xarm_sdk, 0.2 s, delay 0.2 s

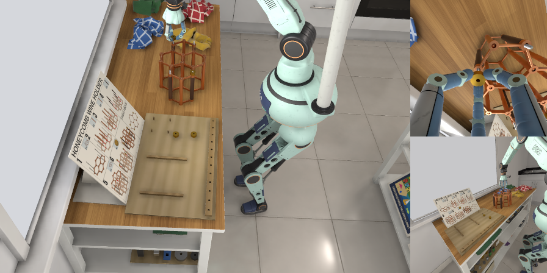R 435 -305 188, 2 -2 -100, -35 94 -3, 20, tips 0 -19 146, 16 9 146, -16 9 146. Base. Camera 570 1184 1189, -14 -65 -75, -99 15 6
arm.set_servo_cartesian([434.6, -304.8, 188.1, -178.5, 0.4, -159.8])
arm.set_gripper_position(122)
arm.move_thumb(0.0, -18.7, 145.9)
arm.move_index(15.5, 8.8, 146.0)
arm.move_middle(-15.9, 8.7, 145.8)
base.move(0.0, 0.0, 0.0)

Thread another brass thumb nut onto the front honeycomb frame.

arm.set_servo_cartesian([434.6, -305.0, 185.4, -178.6, 0.4, -159.8])
arm.set_gripper_position(30)
arm.move_thumb(0.0, -11.9, 143.1)
arm.move_index(10.9, 5.7, 143.5)
arm.move_middle(-9.8, 3.6, 142.7)
